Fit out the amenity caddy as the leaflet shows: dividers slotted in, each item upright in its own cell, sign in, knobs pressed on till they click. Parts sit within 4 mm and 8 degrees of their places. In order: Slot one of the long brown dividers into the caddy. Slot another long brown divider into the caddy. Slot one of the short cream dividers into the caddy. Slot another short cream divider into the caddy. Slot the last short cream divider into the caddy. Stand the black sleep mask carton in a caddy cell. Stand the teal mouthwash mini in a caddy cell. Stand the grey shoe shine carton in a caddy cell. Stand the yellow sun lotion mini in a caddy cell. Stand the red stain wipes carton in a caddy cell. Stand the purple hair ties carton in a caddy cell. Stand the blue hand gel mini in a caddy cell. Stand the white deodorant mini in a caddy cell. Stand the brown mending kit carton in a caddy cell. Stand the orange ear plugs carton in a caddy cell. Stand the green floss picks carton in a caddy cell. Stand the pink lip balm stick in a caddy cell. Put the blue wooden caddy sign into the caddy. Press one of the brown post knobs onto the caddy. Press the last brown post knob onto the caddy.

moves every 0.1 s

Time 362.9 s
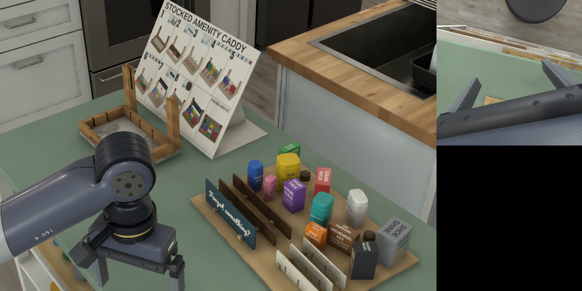C536 R472677402500600500407500536110e394647384

hold
R500498500
R500495500e500495500
R500491500e499490500
R499486500e499485500
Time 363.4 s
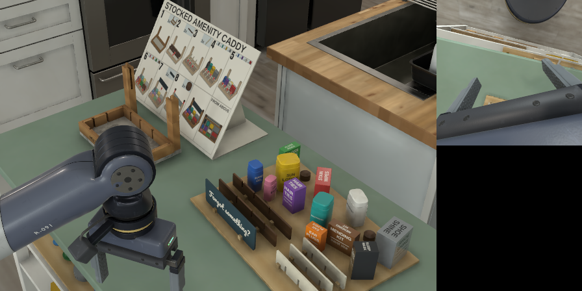C536 R472674402500600500407500536110e394645384

R499483500e499482500
R500479500e500480500
R500475500e502480500
R500474500e502480500
R500477500e500479500
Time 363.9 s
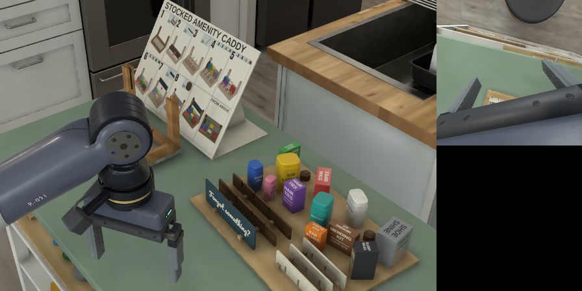C536 R472661402500600500407500536110e394635384

R500478500e499479500
R499477500e499478500
R499478500e499478500
R500479500e500479500
R500479500e500479500
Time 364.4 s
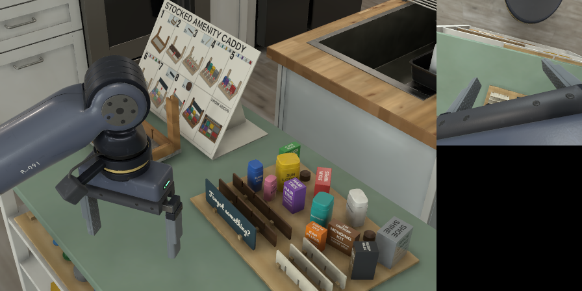C536 R472651402500600500407500536110e394623384

R500477500e499478500
R500477500e499478500
R500478499e499479500
R499478499e499479500
R499477500e499478500
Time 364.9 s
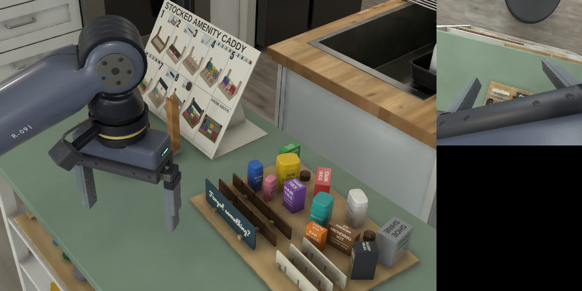C536 R471637402500600500407500536110e394610384

R500478500e500478500
R500479500e500479500
R500478500e500479500
R499477500e500478500
R500478500e500478500
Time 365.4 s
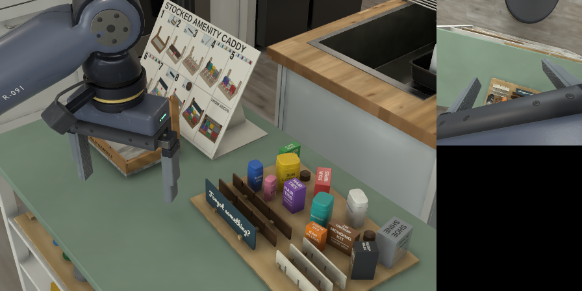C536 R472626402500600500407500536110e394598384

R500477500e500478500
R500478500e500479500
R499478500e500479500
R499479500e500479500
R500481500e499479500
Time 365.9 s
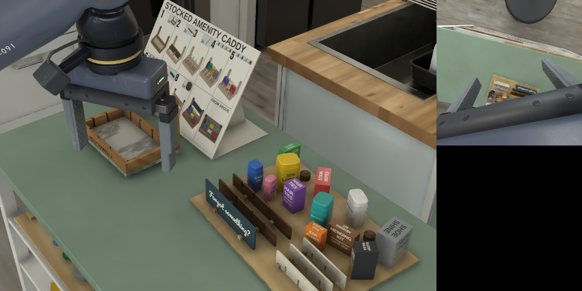C536 R471614402500600500407500536110e394586384

R500486500e498479499
R500490500e498485500
R499494500
hold
hold
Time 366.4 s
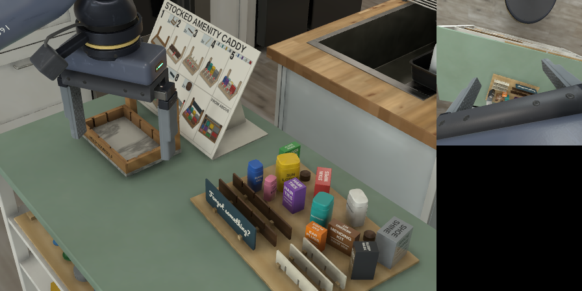C536 R471610402500600500407500536110e394580384

hold
hold
R496499510500496500460
R491499522500492500460
R486499534500487500460
R482500543500484500460
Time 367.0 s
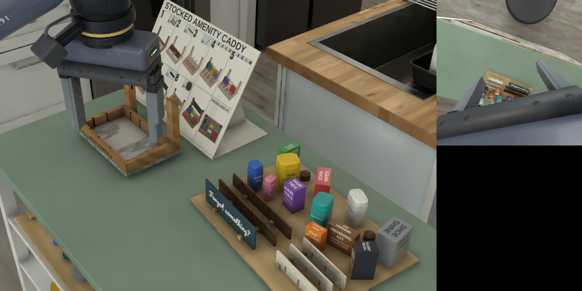C536 R468610411500600500403500525088e392580385

R480502550500482500460
R478504554500480500460
R478508555501479500460
R478511555501479500460
R478515555501479501465
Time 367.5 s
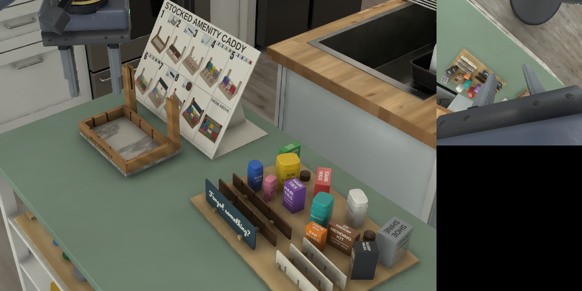C536 R456613440501600500401501488043e391580392

R478518554500480501500
R479522552500481500500
R479525551501481500500
R480529549501481500500
R481532548501482500500
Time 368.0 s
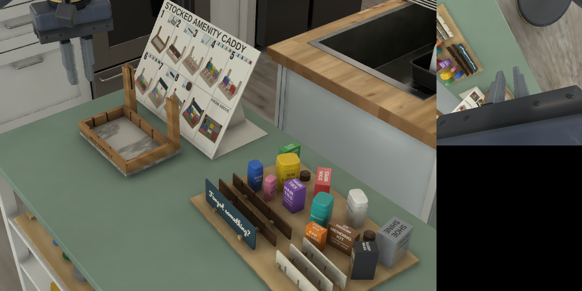C536 R445624466500600500410500456017e393583403

R482535545501483500500
R483538542500484501500
R484541540500485501500
R485544539501486500500
R486546535501487500500
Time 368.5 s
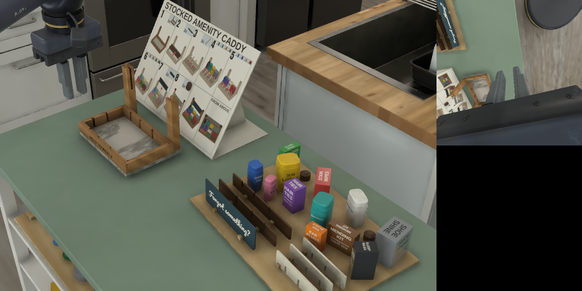C536 R436646490500600499428499430017e395589418

R487547531501488500500
R489550528501489500500
R490552525501490500500
R491555522500491500500
R492556519500492500500
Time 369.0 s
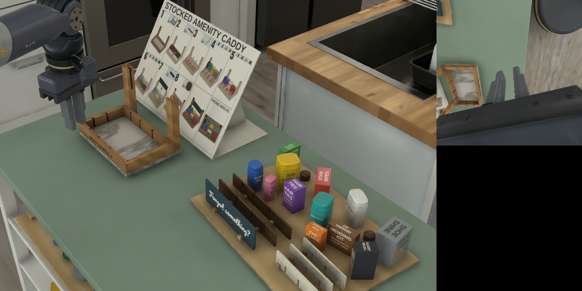C536 R429677508500600500446499416017e396598432

R494555515501494500500
R495555512501496500500
R496550508501497500500
R498544504501498500500
R499535501500499500500
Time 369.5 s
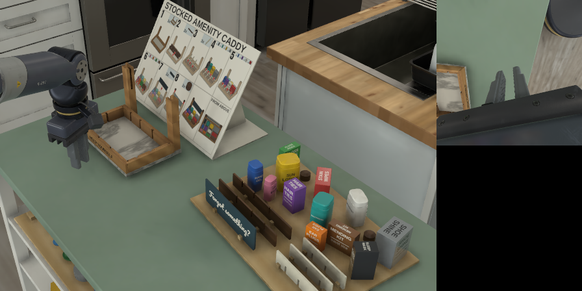C536 R426706514500600500453500412017e399609443

R499527500500499500500
R499514500
R500503499
hold
hold
hold
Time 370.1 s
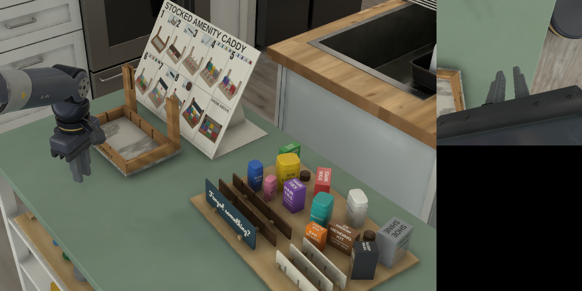C536 R426713514500600500454500411017e400612446

hold
R500498499
R500498498
hold
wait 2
B502501497
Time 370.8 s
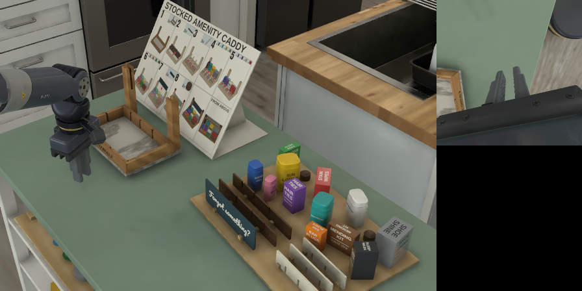C536 R426713514500600500454500411017e400612445

B508503487
B517505472
B526508458
B534510447
B540512437
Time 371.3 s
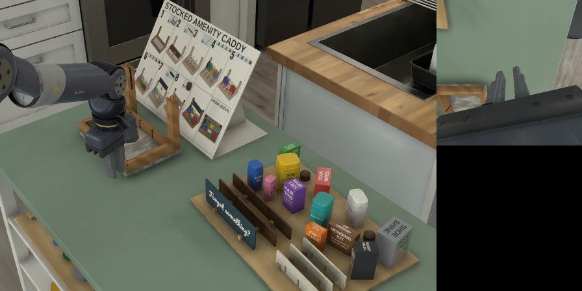C536 R448713518500600500442500419017e410612452

B543512431
B544512428
B545512428
B543512431
B539511437
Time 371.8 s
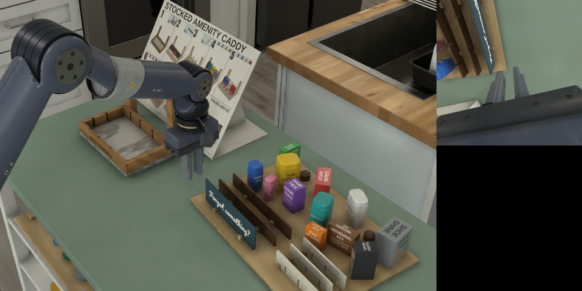C536 R486713516500600500424500435017e436612462

B532510448
B525508459
B517505471
B508502486
hold
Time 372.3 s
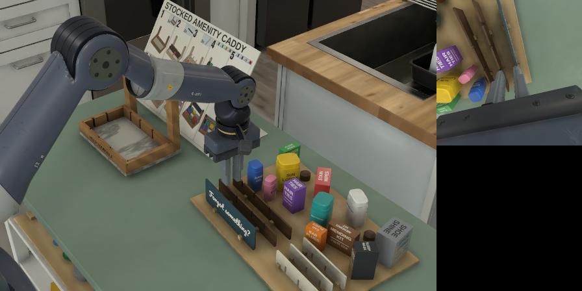C536 R507713511500600500416500446017e450611465

hold
hold
hold
R505500504
R510500508
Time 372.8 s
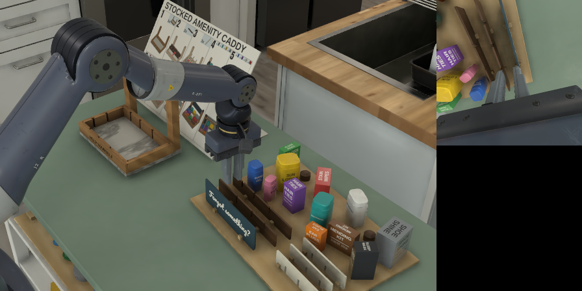C536 R508713512500600500416500446017e450613465

R512504509
R512507508
R509509506
R505509504
R502506501
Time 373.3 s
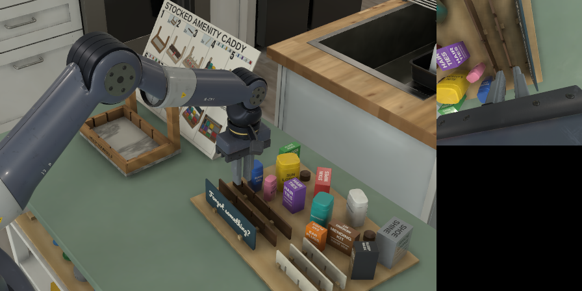C536 R513717516500600500416500446017e454620468

hold
hold
hold
R499507500
R499516499
R499524499
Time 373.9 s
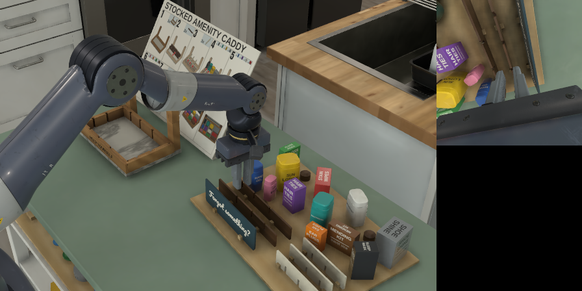C536 R513720516500600500416500446017e455622469

R499527499
R499526499
R500522499
R500516500
R499513499
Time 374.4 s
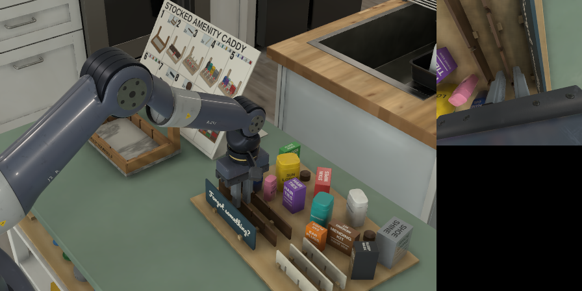C536 R513733516500600500416500446017e458629471

hold
R500502499
hold
hold
R499499499500500500483
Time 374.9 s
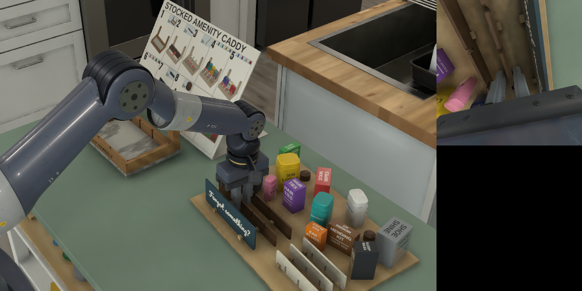C536 R513736516500600500416500446017e459630472

hold
hold
hold
R500497499
R500488499
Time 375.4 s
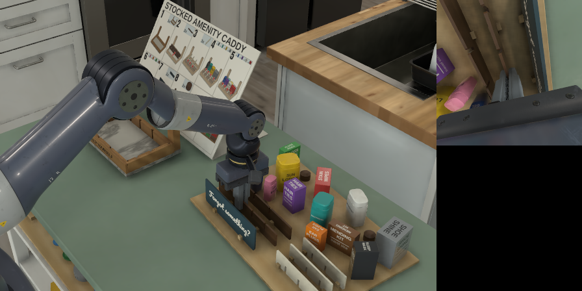C536 R513735516500600500416500446003e458630472

R499477500
R497466502500504500500
R493462505500508500500
R490464508500512500500
R486470511500517500500
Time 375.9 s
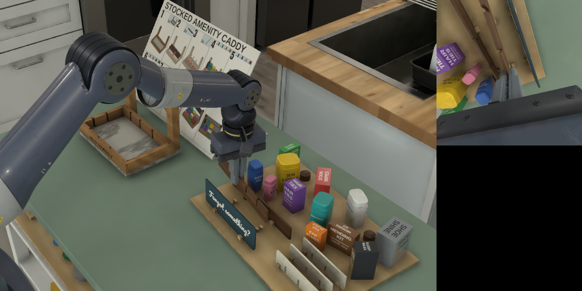C536 R510718519500600500409500459003e453621470

R483479515500522500500
R480489517499525500500
R476495520499531500500
R471498524500536500500
R468499526500538501500
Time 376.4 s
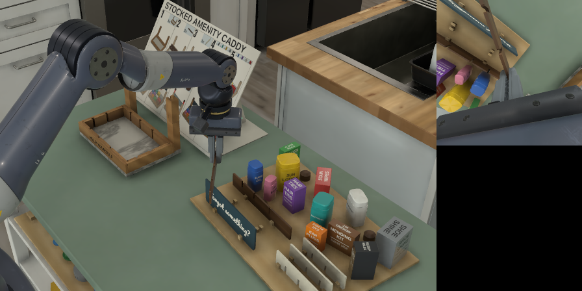C536 R499713529500600499400500508003e446617475

R468500526500539501500
R467501527500540501500
R467501527500540501500
R467501528499541501500
R468501528499540500500
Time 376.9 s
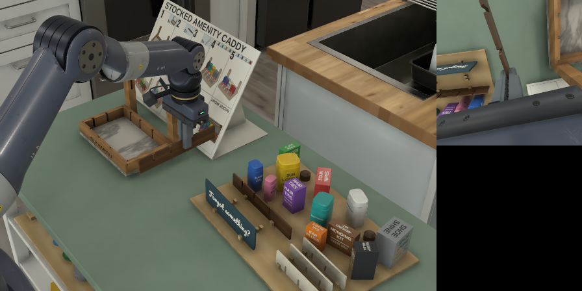C536 R479714547497600498439500579003e438619483

R467502528500540500500
R467502529500540501500
R467503530500541501500
R468503531501541501500
R468504529501539501500
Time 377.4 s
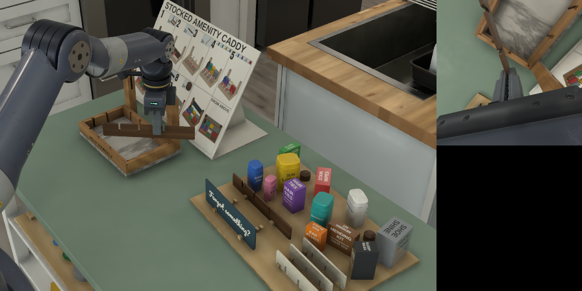C536 R461716563496600501510500600003e430624491

R469504530500539501500
R471506528500537501500
R475507525501534500500
R478507522501530500500
R482508518501525500500
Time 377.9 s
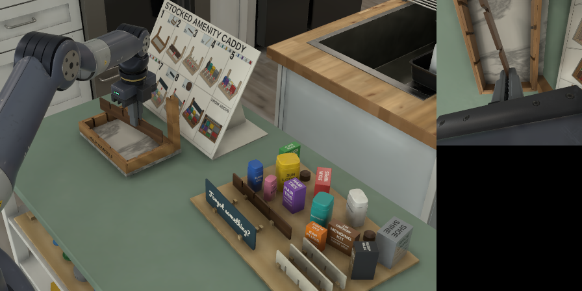C536 R447720578496600503567500574003e423634499

R487510513501519500500
R491511509500512500500
R496506504500506501500
hold
R500498499
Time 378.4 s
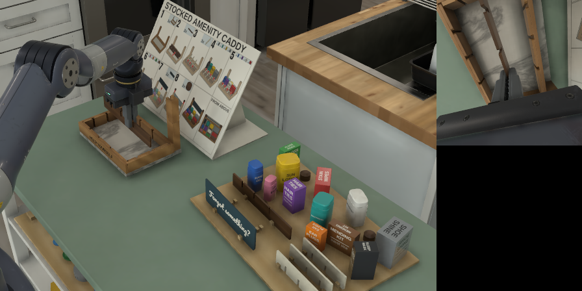C536 R444724582496600504578501562003e421639502

hold
R500500499
R501501498500500499500
R501503497
R500504497
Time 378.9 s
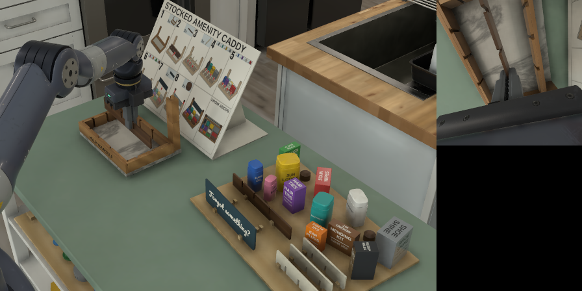C536 R444725581497600504578500563003e421639502

R500505498
R500504498
R501503498
R501501497
R501501497
